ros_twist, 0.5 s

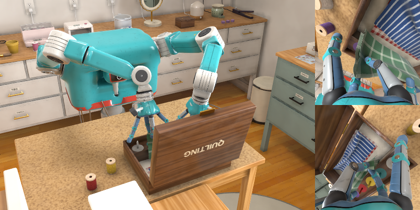R 551 -1 129, 40 2 -92, -92 7 -39, 0, tips 0 -3 121, 83 0 119, 0 10 120, -76 0 122. L 525 178 119, -28 0 -96, 95 -14 -28, 0, tips 0 1 124, 75 0 122, 0 -10 126, -75 0 122. Base. Camera 1426 -342 794, -80 33 -50, 38 92 0

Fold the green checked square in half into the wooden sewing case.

right_twist: {linear: {x: 0.009, y: 0.000, z: -0.025}, angular: {x: -0.04, y: -0.02, z: 0.02}}
right_gripper: {position: 0.000}
right_thumb: {thumb_x: 0.000, thumb_y: 0.000, thumb_z: 0.000}
right_index: {index_x: 0.000, index_y: 0.000, index_z: 0.000}
right_middle: {middle_x: 0.000, middle_y: 0.000, middle_z: 0.000}
right_ring: {ring_x: 0.000, ring_y: 0.000, ring_z: 0.000}
left_twist: {linear: {x: 0.012, y: 0.000, z: -0.025}, angular: {x: 0.02, y: -0.09, z: -0.02}}
left_gripper: {position: 0.000}
left_thumb: {thumb_x: 0.000, thumb_y: 0.000, thumb_z: 0.000}
left_index: {index_x: 0.000, index_y: 0.000, index_z: 0.000}
left_middle: {middle_x: 0.000, middle_y: 0.000, middle_z: 0.000}
left_ring: {ring_x: 0.000, ring_y: 0.000, ring_z: 0.000}
cmd_vel: {linear: {x: 0.000, y: 0.000}, angular: {z: 0.000}}
